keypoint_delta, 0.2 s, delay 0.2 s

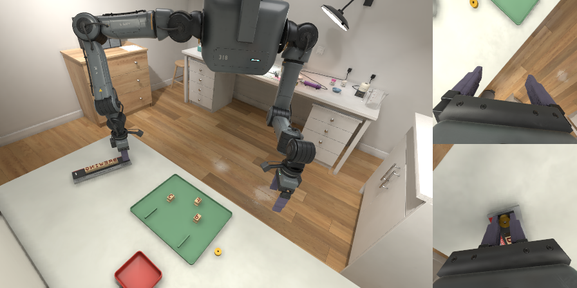R -383 743 771, 0 100 0, 46 0 -89, 23. L 272 603 468, -11 99 -8, 14 10 98, 94. Base. Camera 1580, 6 63 78, 100 -10 0

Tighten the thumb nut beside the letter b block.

R500498500493500513507500487 L500500500 B500500500
